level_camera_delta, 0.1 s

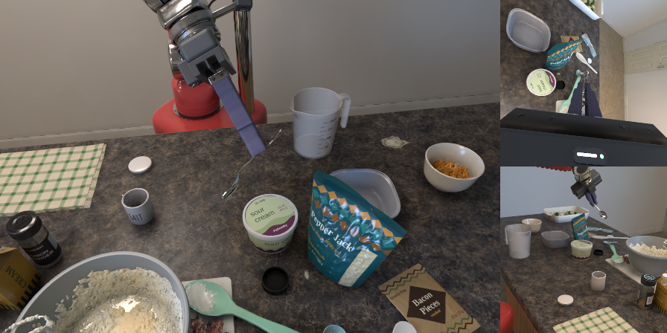R -6 349 401, 45 70 -56, -5 -60 -80, 7. Camera 1547, -3 70 71, 100 5 0

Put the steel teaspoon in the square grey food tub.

R543501534504491509493
